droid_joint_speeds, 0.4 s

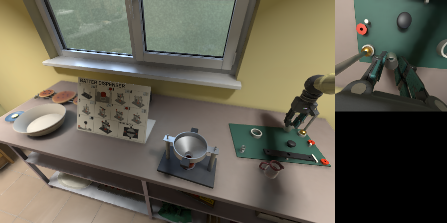R joints 116 24 21 63 -35 -60 6, 945 -389 81, 0 0 -100, -2 100 0, 31. Torso joints 604. Base. Camera 132 27 663, 73 26 -63, 34 -94 0

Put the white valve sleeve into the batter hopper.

[0.36, -0.03, -0.04, 0.55, -0.07, 0.11, 0.32, 1.00, -0.001, 0.000, 0.000, 0.000]
